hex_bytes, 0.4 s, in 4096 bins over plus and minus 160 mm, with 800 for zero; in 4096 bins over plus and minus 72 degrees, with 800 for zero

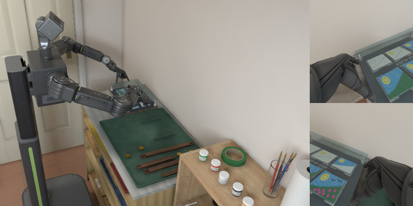R -24 1097 1773, -19 91 37, 90 0 44, 58, tips 10 -8 103, 12 89 104, 5 37 62, -8 34 55, -18 32 50. L -180 1097 2079, 19 91 -38, -89 -1 -46, 61, tips 13 10 103, 13 -90 104, 6 -37 62, -8 -34 56, -18 -33 50. Base. Camera 2000, 3 52 85, 100 -6 0

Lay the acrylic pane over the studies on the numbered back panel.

8007F880380C7F87F84C88027F97F480D80F7F78008008008008008008008008008068008008008008004378008008007F380A804800800800800800800800800800800800800
